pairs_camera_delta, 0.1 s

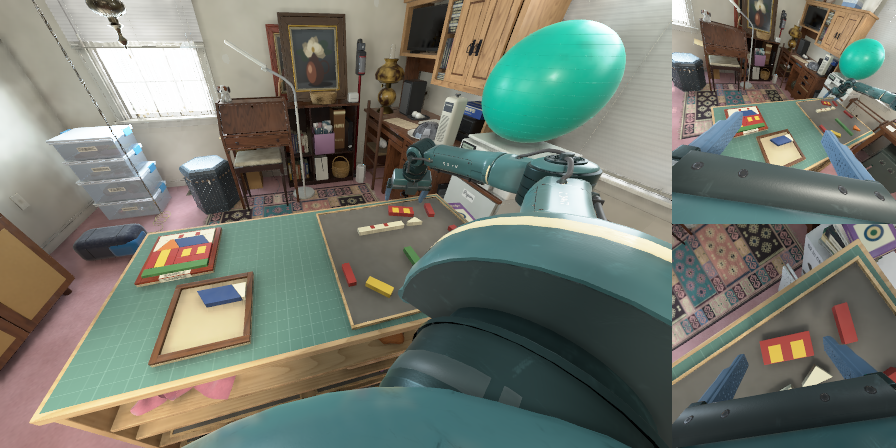R 239 -93 787, 4 48 88, 99 7 -9, 105. L -438 23 151, 33 -29 90, 94 15 -30, 110. Base. Head -43 39. Camera 1359, 0 -78 -63

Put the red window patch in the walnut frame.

R: position x=+3 y=+5 z=+9 rotation rx=+0.7 ry=+0.6 rz=+0.6 | base forward=+0 left=+0 turn_left=+0.0
